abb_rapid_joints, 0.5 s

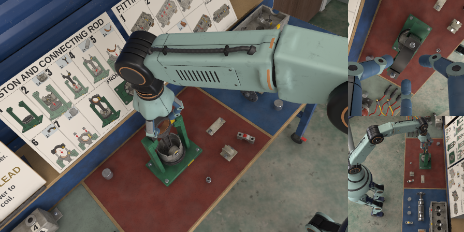R joints -21 25 71 -8 70 -157, 555 189 273, 15 -3 -99, -99 0 -15, 46, tips 0 -31 146, 27 16 147, -26 16 146. Torso joints 274. Base. Camera 188 358 863, 48 -28 -83, -70 -70 -17
MoveAbsJ [-21.3,25.0,70.7,-8.0,69.6,-156.6], vmax, fine, tool0;
g_MoveTo 46.1;
Set_thumb [0.0,-31.3,146.5];
Set_index [26.8,15.7,146.6];
Set_middle [-26.4,15.6,146.1];
Set_torso [274.4];
Set_base [0.0,0.0,0.0];

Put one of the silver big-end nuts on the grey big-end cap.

MoveAbsJ [-21.4,24.6,69.6,-7.9,71.0,-156.7], vmax, fine, tool0;
g_MoveTo 46.5;
Set_thumb [0.0,-31.0,146.4];
Set_index [27.1,16.6,146.3];
Set_middle [-26.7,16.3,146.0];
Set_base [-0.1,0.3,0.0];
